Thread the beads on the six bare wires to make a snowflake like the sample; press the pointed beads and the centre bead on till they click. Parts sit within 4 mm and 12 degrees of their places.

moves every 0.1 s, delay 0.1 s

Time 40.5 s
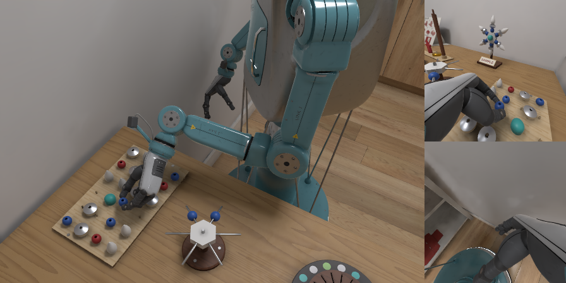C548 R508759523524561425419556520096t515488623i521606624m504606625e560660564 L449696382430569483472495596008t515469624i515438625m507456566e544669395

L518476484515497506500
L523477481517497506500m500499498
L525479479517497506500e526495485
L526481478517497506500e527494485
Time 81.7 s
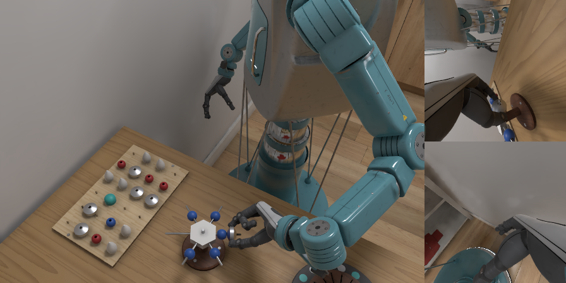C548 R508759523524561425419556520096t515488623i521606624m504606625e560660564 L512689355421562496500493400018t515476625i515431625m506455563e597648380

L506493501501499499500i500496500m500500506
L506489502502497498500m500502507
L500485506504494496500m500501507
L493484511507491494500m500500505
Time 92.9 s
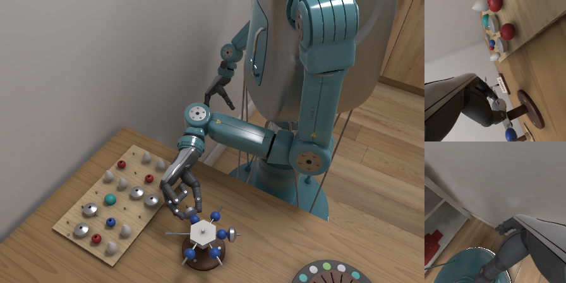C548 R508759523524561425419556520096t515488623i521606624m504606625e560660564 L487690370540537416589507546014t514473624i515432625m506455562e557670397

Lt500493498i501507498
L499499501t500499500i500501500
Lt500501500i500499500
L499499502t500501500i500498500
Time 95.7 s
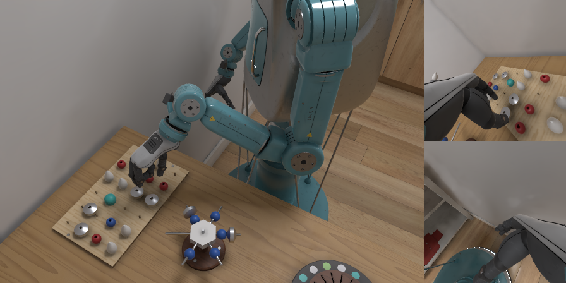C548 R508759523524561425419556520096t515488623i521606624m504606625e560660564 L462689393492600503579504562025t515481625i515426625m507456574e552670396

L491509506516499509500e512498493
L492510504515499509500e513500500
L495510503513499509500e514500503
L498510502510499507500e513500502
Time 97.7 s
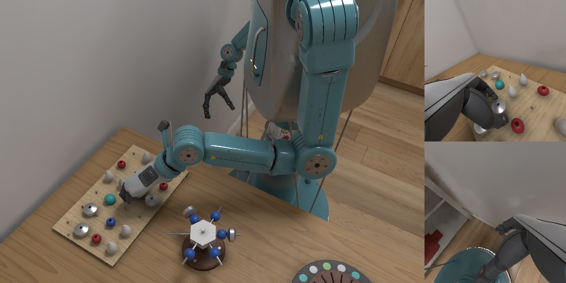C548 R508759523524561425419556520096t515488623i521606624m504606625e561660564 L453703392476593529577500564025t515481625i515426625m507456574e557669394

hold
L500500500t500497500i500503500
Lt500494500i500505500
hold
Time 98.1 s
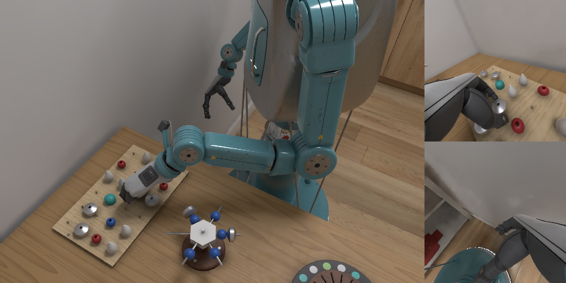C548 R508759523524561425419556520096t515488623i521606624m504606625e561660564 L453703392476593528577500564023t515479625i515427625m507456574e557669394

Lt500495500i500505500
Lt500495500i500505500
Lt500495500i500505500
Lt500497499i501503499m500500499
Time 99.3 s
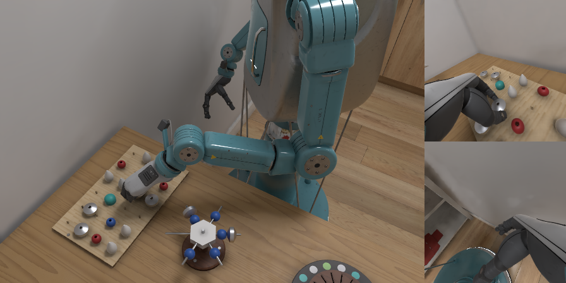C548 R508759523524561425419556520096t515488623i521606624m504606625e561660564 L453702392476593528577500564014t516473624i515433625m507456568e557669394

L500489500499501500500m500500497
L501487500497502500500
L504486500493504500500m500500497
L508485500489505500500
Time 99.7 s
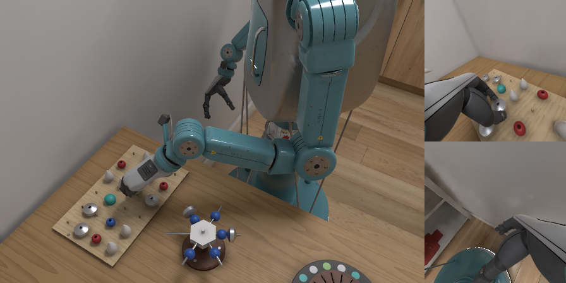C548 R508759523524561425419556520096t515488623i521606624m504606625e561660564 L454697392477594524579504561014t516473624i515433625m507456565e557669393

L513486499486507500500
L517488498483508500500m500499499
L519491498482509500500
L521492498483509500500
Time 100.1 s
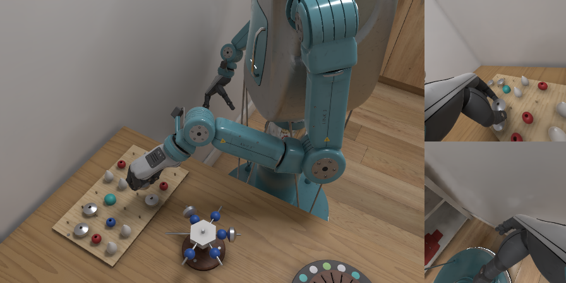C548 R508759523524561425419556520096t515488623i521606624m504606625e561660564 L461692390478597504585518549014t516473624i515433625m507455563e563667389

L522494497483509500500
L522495497483508501500
L522496497483508501500
L522496497483508500500e524488489
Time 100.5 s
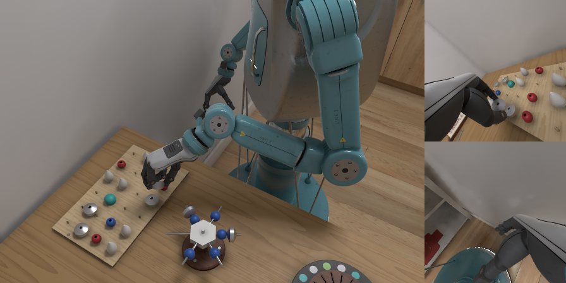C548 R508759523524561425419556520096t515488623i521606624m504606625e561660564 L469689388476596485590528535014t516473624i515433625m507455563e571665386

L522497497482509500500e524486488
L522498497482509500500e525485491
L522499497483508500500
L522499496483508500500
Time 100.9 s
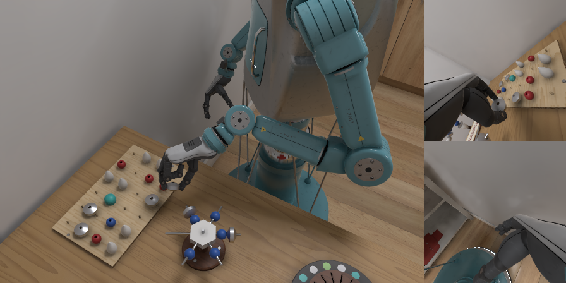C548 R508759523524561425419556520096t515488623i521606624m504606625e561660564 L479688386472589464593535514014t516473624i515433625m507455563e582659382

L522499496483508500500
L523500496482509500500
L523501496482509501500
L523501496483508501500e523479498
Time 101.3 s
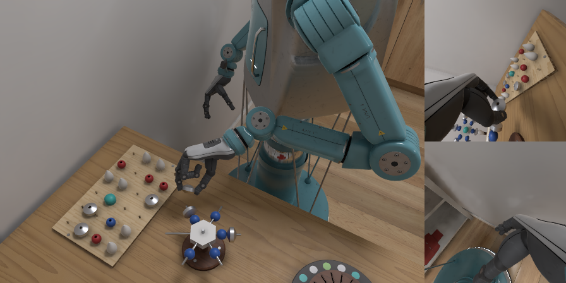C548 R508759523524561425419556520096t515488623i521606624m504606625e560660564 L489687384464575444593536490014t516473624i515433625m507455563e596649380

L523501496483508500500
L523502495482508500500
L523503494482508500500
L522503494483508501500
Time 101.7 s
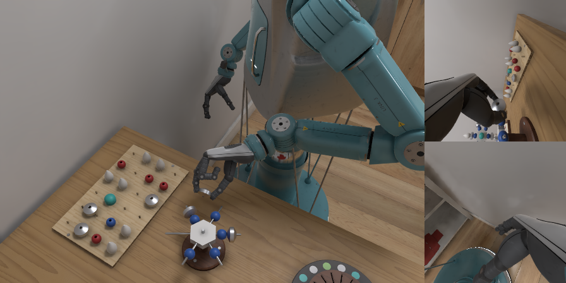C548 R508759523524561425419556520096t515488623i521606624m504606625e560660564 L499687381456558432590532470014t516473624i515433625m507455563e605640379

L522505494483508501500
L521506494483508500500e505484488
L516506495485507500500
L511507495489505500500t499489497i502512497
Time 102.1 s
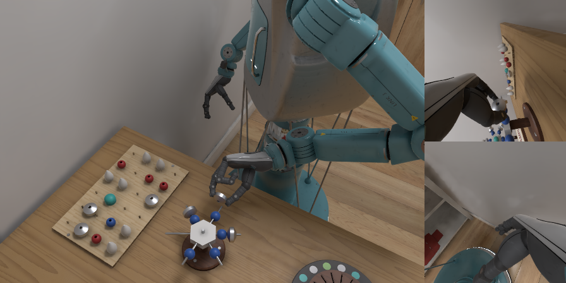C548 R508759523524561425419556520096t515488623i521606624m504606625e560660564 L507689378447541425585523453014t516473624i515433625m507455563e607633375

L506505497494503500500
hold
hold
hold
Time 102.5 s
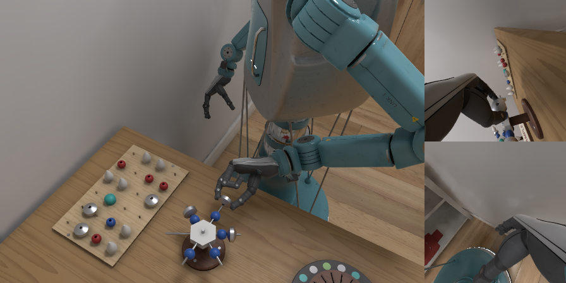C548 R508759523524561425419556520096t515488623i521606624m504606625e561660564 L509690377445537425584521449014t514473624i515433625m507455563e607632374

hold
hold
L499500498t502489497
L498500497
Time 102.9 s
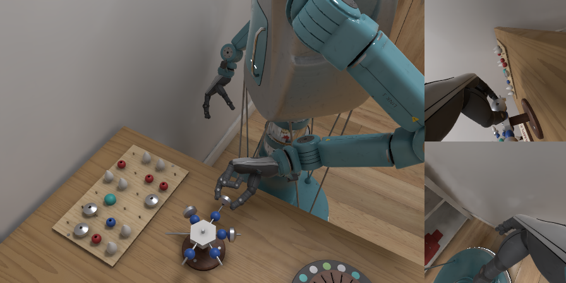C548 R508759523524561425419556520096t515488623i521606624m504606625e561660564 L508690377445537425584521449014t514473624i515433625m507455563e607632374

L498500497
L498500496
L497500495
L496500495
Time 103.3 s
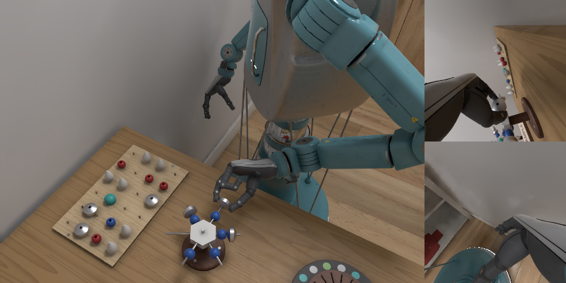C548 R508759523524561425419556520096t515488623i521606624m504606625e560660564 L508690376445537425584521449014t515473624i515433625m507455563e607633373

L495500493
L494500490
L493500488
L493500488
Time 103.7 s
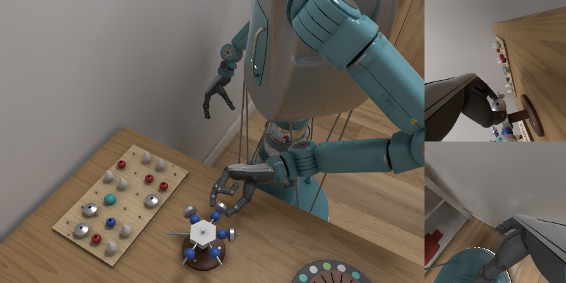C548 R508759523524561425419556520096t515488623i521606624m504606625e560660564 L505690372445537425584521449015t515473624i515433625m507455563e605633372

L496500492
L498500497
hold
hold
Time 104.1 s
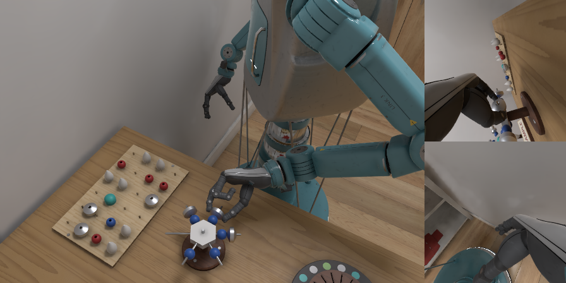C548 R508759523524561425419556520096t515488623i521606624m504606625e560660564 L504690370445537425584521449015t515473624i515433625m507455563e604633370

hold
hold
L501500501t501493499i501506499
Lt500499500i500501500
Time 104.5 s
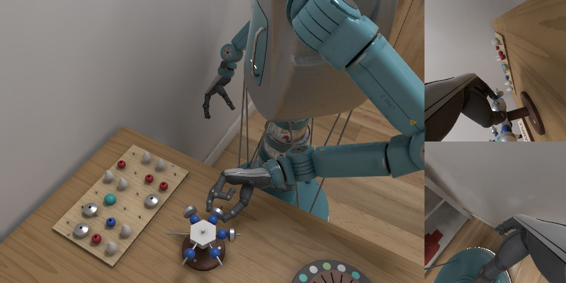C548 R508759523524561425419556520096t515488623i521606624m504606625e560660564 L504690370445537425584521449015t515473624i515433625m507455563e604633370

L501499501t500501500i500499500
L501499501t500502500i500499500
L501499501t500502500i500498500
L501499502t500503500i500497500
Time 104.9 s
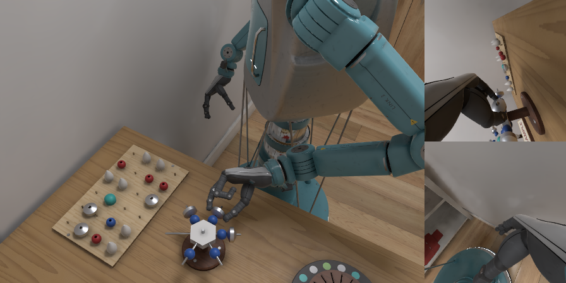C548 R508759523524561425419556520096t515488623i521606624m504606625e560660564 L504690370445537425584521449018t515476624i515431625m507455563e604632370

L503496505501500501500t500504500i500495500m500501504
L504492508503499502500t500504500m500500506
L501488508506496503500m500500506
L496485506510493505500m499500506
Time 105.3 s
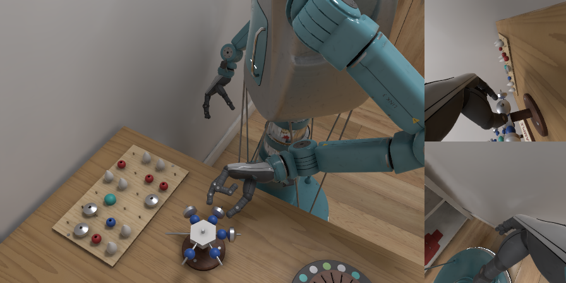C548 R508759523524561425419556520096t515488623i521606624m504606625e560660564 L505687373446539425584525453024t515480624i515426625m507456568e606632372

L489484505512491506500m499501505
L483485505514490507500m500501504
L479488505515490508500m500500502
L477491505515490508500m500500502
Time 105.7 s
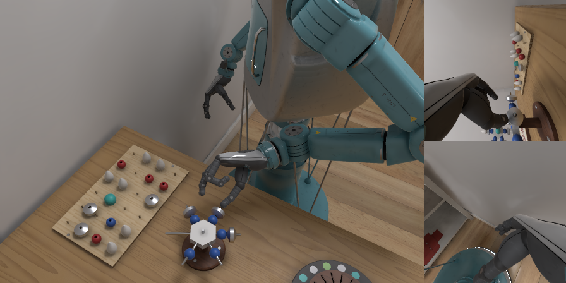C548 R508759523524561425419556520096t515488623i521606624m504606625e560660564 L500681375452548426587539469024t515480624i515426625m506457573e607636377

L476494505515490508500m500500501
L476497504515490508500
L476499504514490508500
L476501504514490507500
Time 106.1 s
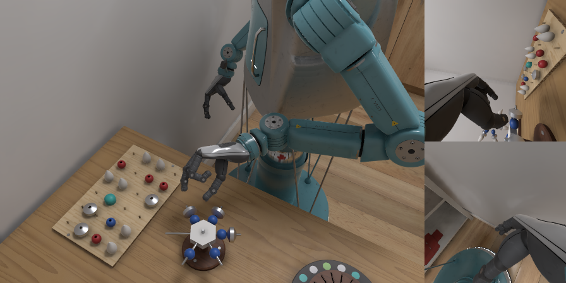C548 R508759523524561425419556520096t515488623i521606624m504606625e560660564 L490680377457559431584554493024t515480624i515426625m506457574e601647386

L476501504515490507500
L476501503515490508500
L476502503515490508500e473520518
L476502503515490508500e471518509
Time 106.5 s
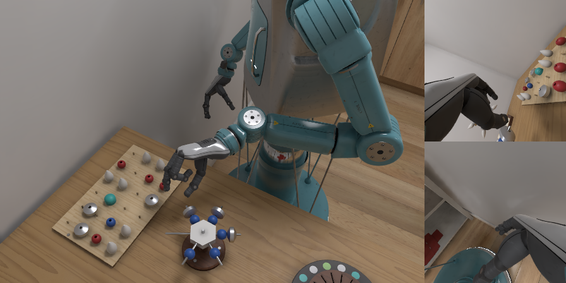C548 R508759523524561425419556520096t515488623i521606624m504606625e561660564 L480681379460568439577561518024t515480624i515426625m506457574e591658396

L476503503515490508500e469516504
L476503502515490507500e468514502
L477503502515490507500e467511498
L477503502515490508500e467509493
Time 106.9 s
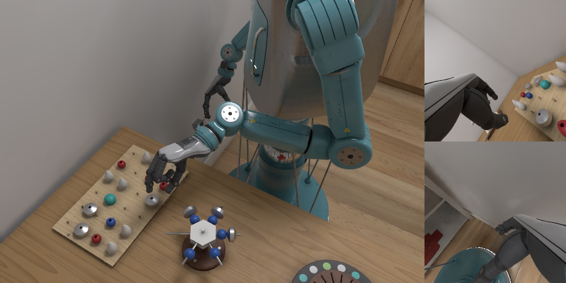C548 R508759523524561425419556520096t515488623i521606624m504606625e560660564 L469682381460577449565562543024t515480624i515426625m506457574e578665399

L477503502514490508500e466507492
L476503502514490507500e467506498
L476503503515490507500e468505500
L477503503515490508500e468503497
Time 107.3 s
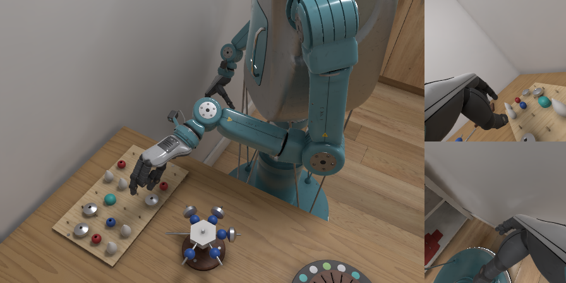C548 R508759523524561425419556520096t515488623i521606624m504606625e560660564 L458684382458583462548556568024t515480624i515426625m506457574e560669397

L477503502515490508500e469502498
L477503501515490507500e470501500
L477504502515490507500e470499498
L477504502515489508500e471497496
